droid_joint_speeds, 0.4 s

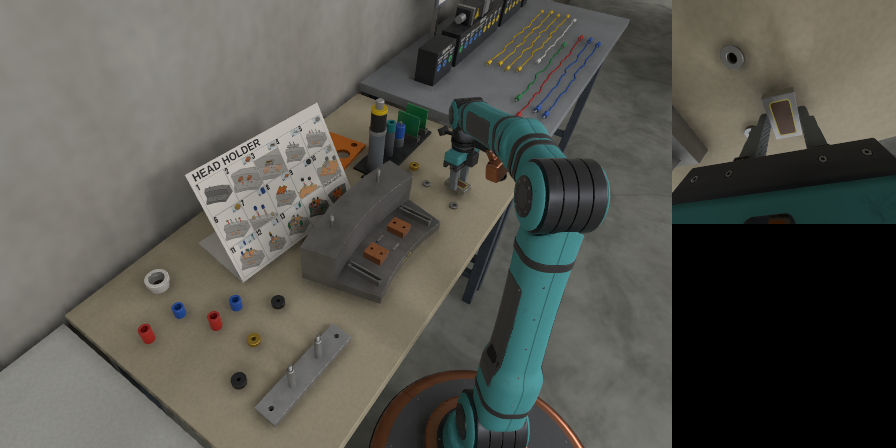R joints 19 8 106 -4 70 138, 656 -224 36, -9 -4 -100, 41 -91 0, 40. Base. Camera -211 488 949, 65 -24 -72, -35 -94 1

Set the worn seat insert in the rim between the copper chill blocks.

[-0.26, -0.30, 0.15, -0.05, 0.09, -0.77, 0.73, 0.000, 0.000, 0.000]
